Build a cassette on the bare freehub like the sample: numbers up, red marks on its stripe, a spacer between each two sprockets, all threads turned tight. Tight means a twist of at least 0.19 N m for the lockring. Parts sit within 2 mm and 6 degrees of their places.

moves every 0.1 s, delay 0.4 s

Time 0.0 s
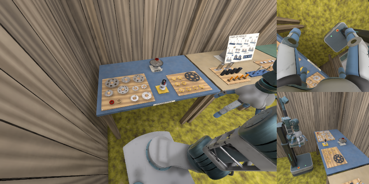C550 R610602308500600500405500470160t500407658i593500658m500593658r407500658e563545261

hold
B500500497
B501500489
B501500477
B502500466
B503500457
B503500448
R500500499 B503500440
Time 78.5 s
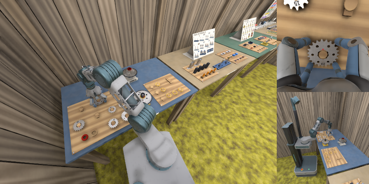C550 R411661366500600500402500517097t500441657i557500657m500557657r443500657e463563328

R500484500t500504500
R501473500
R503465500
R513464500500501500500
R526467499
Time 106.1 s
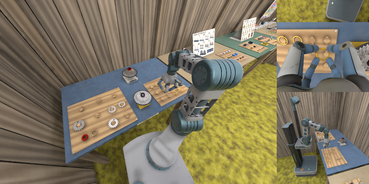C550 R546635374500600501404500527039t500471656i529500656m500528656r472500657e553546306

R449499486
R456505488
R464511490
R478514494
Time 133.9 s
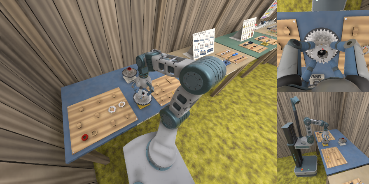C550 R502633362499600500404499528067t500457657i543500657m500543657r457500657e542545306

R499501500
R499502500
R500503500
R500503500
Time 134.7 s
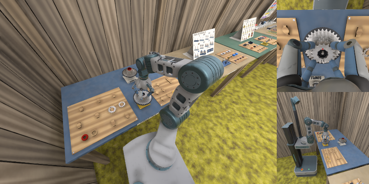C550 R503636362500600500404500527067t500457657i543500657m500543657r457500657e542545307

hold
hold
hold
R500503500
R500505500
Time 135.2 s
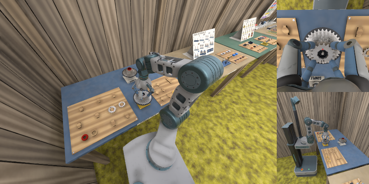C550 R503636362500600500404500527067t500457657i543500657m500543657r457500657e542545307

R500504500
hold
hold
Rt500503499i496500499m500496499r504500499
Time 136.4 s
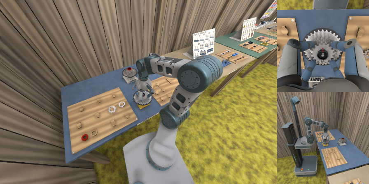C550 R503638362500600500404500527071t500455657i545500657m500545657r455500657e542545308

hold
R500493500t500506500i495500500m500495500r505500500
R502485501t500512500i489500500m500489500r511500500
R510480503t500512500i489500500m500489500r511500500
R520480506t500501500i499500500m500499500r501500500
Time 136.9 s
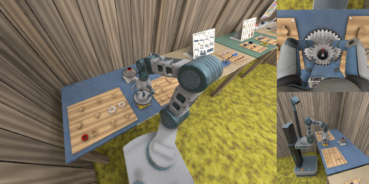C550 R503638362500600500404500527082t500449657i550500657m500550657r450500657e542545308

R533486511t500508498i487500497m500487497r513500497
R543494514t500503500i496500500m500496500r504500500
R548501516i497500501m500497501r503500501
R549505516500500500500t500505499i492500499m500492499r508500499
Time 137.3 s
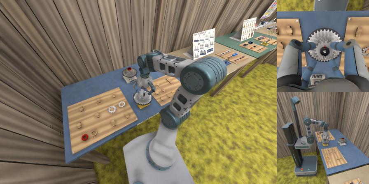C550 R506632363500600500404500527061t500461657i541500657m500541657r459500657e543545306

R548509516t500515494i477500491m500477491r523500491e511500507
R548512516t500499501i502500501m500501501r499500501
R547514516
R546515516
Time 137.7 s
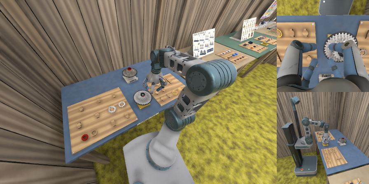C550 R524630369500600500404500527054t500464657i536500657m500536657r463500657e547545303

R546517516
R546519516
R545521515
R543523514m500501500r499500500
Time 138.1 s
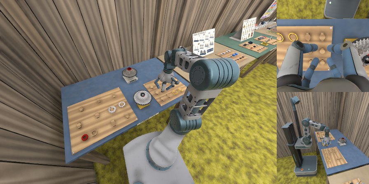C550 R545635376499600500404500527048t500465657i533500657m500532657r467500657e552546308

R539525514
R533526512
R520523507
R508517503
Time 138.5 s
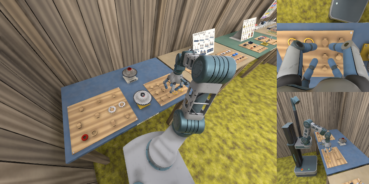C550 R565644383499600500404500527053t500464658i537500658m500536658r464500658e557548316

R502509501
hold
hold
hold
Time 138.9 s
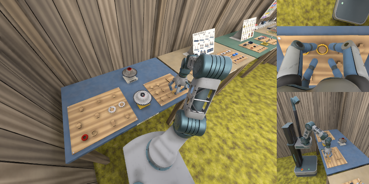C550 R576654386499600500404499527054t500464658i537500658m500537658r463500658e563552325

R499505500
R499511500
R499513500
R499511500
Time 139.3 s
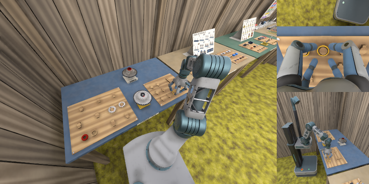C550 R577655387500600500404500527054t500464658i537500658m500537658r463500658e563553326

R500507500
hold
hold
hold
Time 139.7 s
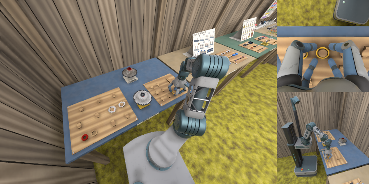C550 R577660387500600500404500527054t500464658i537500658m500537658r463500658e564554328

Rt500511500i488500500m500488500r512500500
Rt500504499i495500499m500495499r505500499
Rt500504500i496500500m500496500r504500500
Rt500501499i498500499m500498499r502500499
Rt500505499i493500498m500493498r507500498
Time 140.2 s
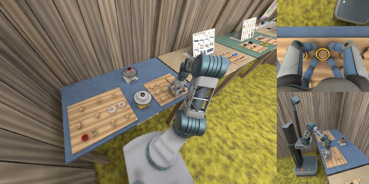C550 R577661387500600500404500527053t500464658i537500658m500536658r463500658e564554329

Rt500505500i495500500m500496500r504500500
Rt500499500i499500500m500499500r501500500
Rt500502499i495500498m500495498r505500498
Rt500503498i494500497m500493497r507500497
hold
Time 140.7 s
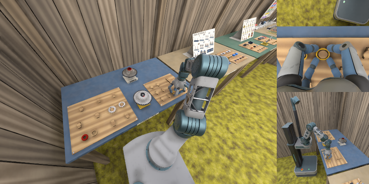C550 R577661387500600500404500527039t500471657i529500657m500529657r471500657e564554329

R500495500m500495498r505500498
R500487500
R499477500
R498466499
R489461496
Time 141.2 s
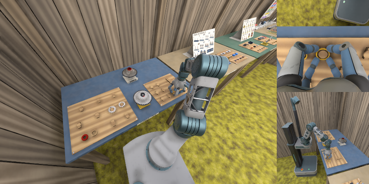C550 R577661387500600500404500527038t500471657i528500657m500528657r472500657e564554329

R476462492
R463467489e487491476
R455473485
R452479483
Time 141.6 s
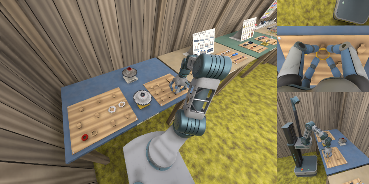C550 R576651386500600501404500527038t500471657i528500657m500528657r472500657e562552324

R449484483
R447487483
R447489483
R447491483
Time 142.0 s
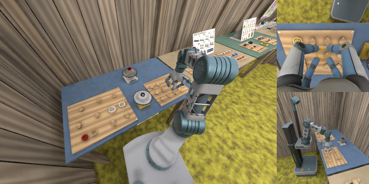C550 R562637382500600501404500527038t500471657i528500657m500528657r472500657e557547313

R447493483
R447496482
R447499482
R450504484
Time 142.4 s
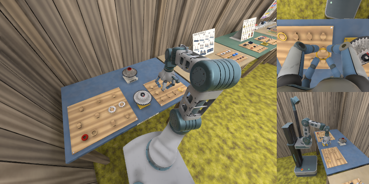C550 R540630375501600501404500527038t500471657i528500657m500528657r472500657e551546306

R455509486
R468512489
R483514494
R495512498
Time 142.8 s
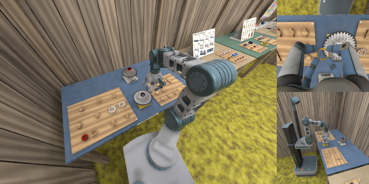C550 R517628367501600501404500527038t500471657i528500657m500528657r472500657e547545303

R499506500
hold
hold
hold
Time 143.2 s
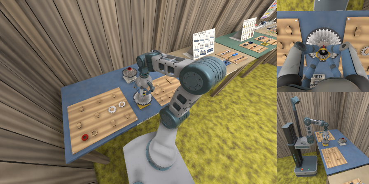C550 R503633362501600500404500527038t500471657i528500657m500528657r472500657e542545306

R501501500
R501503500
R500504500
R500504500
hold
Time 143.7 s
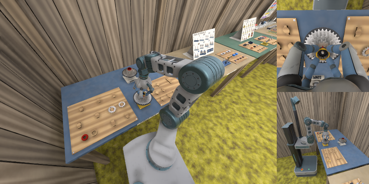C550 R503635362500600500404500527038t500471657i528500657m500528657r472500657e542545306

hold
hold
hold
hold
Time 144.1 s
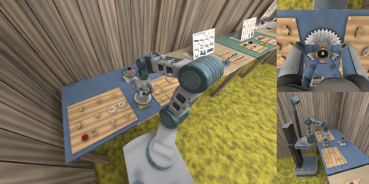C550 R503636362500600500404500527038t500471657i528500657m500528657r472500657e542545307

R500500499
hold
R500500500
hold
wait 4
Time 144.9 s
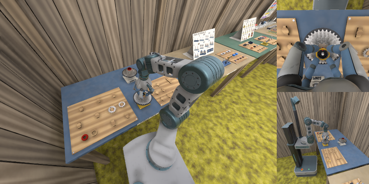C550 R503636362500600500404500527038t500471657i528500657m500528657r472500657e542545307

R499500501
Ri495499498r506499498
R499500500
R500500499
hold
R501500500
hold
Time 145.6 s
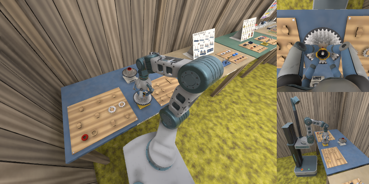C550 R503636362500600500404500527038t500471657i528500657m500528657r472500657e542545307

R501500501
R500500501
R499500500
hold
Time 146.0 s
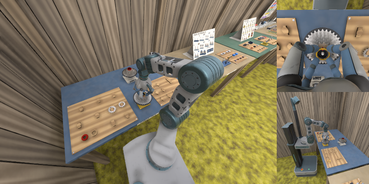C550 R503636362500600500404500527038t500471657i528500657m500528657r472500657e542545307

hold
hold
R501500499
hold
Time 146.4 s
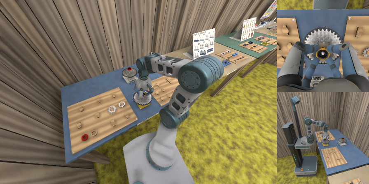C550 R503636362500600500404500527038t500471657i528500657m500528657r472500657e542545307

hold
R500500501
Ri495499499r506499498
R499500501
R499500500
R499500499i495499498r506499498
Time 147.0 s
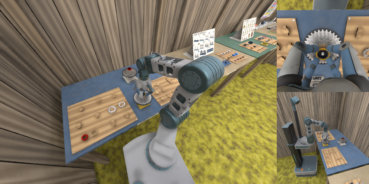C550 R503636362500600500404500527038t500471657i528500657m500528657r472500657e542545307

hold
R501501500
hold
Ri495499498r506499498
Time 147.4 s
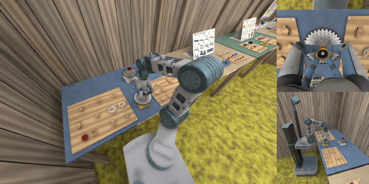C550 R503636362500600500404500527038t500471657i529500657m500528657r472500657e542545307

R500500500i495499498r506499498
Ri495499498r506499498
Ri495499498r506499498
Ri495499499r506499498
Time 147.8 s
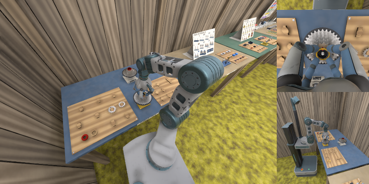C550 R503636362500600500404500527038t500471657i528500657m500528657r472500657e542545307

R500500501i495499499r506499498
Ri495499499r506499498
Ri495499498r506499498
R499500499i494499498r506499498
Ri494499498r506499498
R501501499i495499498r506499498
